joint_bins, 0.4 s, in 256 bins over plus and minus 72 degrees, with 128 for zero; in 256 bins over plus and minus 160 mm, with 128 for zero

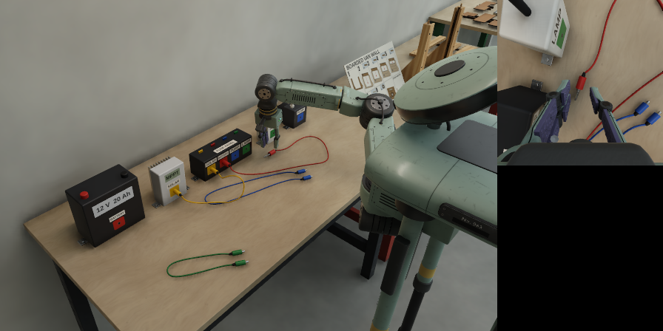R joints 60 109 -85 91 98 -97 104, 763 -159 885, 6 -18 -98, -96 -29 -1, 34. Torso joints 550. Base. Camera -128 875 1767, 56 -58 -59, -72 -69 -1

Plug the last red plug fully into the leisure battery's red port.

128 127 126 127 127 128 131 72 128 128 128 128
